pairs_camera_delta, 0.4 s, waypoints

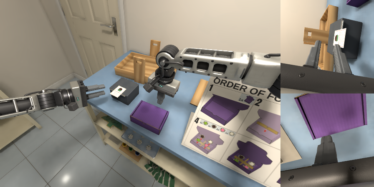R 87 32 530, 0 70 71, -83 -39 39, 0. L -175 -17 558, 83 -22 52, -18 77 61, 26. Base. Camera 512, 0 -70 -71

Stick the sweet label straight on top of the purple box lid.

R: position x=+0 y=+0 z=+0 | L: position x=+8 y=+23 z=+32 rotation rx=-0.1 ry=+0.0 rz=+0.0 | base forward=+0 left=+0 turn_left=+0.0
